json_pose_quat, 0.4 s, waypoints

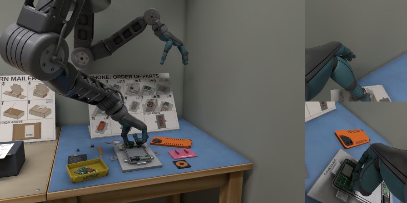R 172 23 22, 0 0 -100, 100 -1 0, 0, tips 18 35 106, 19 57 107, 7 43 74, -10 40 66. L 402 220 328, 0 0 -100, -100 0 0, 96, tips 15 12 123, 21 -106 124, 4 -106 125, -13 -107 122. Base. Camera -23 -805 368, 30 93 -20, 95 -30 1
{"right": {"position": [0.172, 0.023, 0.022], "rotation": [0.000, 0.711, 0.704, -0.001], "gripper": 0.000, "thumb": [0.018, 0.035, 0.106], "index": [0.019, 0.057, 0.107], "middle": [0.007, 0.043, 0.074], "ring": [-0.010, 0.040, 0.066]}, "left": {"position": [0.402, 0.220, 0.328], "rotation": [0.000, -0.707, 0.707, 0.000], "gripper": 0.096, "thumb": [0.015, 0.012, 0.123], "index": [0.021, -0.106, 0.124], "middle": [0.004, -0.106, 0.125], "ring": [-0.013, -0.107, 0.122]}, "base": [0.000, 0.000, 0.000]}

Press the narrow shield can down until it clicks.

{"right": {"position": [0.173, 0.022, 0.010], "rotation": [0.000, 0.721, 0.693, 0.000], "gripper": 0.001, "thumb": [0.018, 0.036, 0.107], "index": [0.018, 0.060, 0.108], "middle": [0.006, 0.043, 0.075]}}
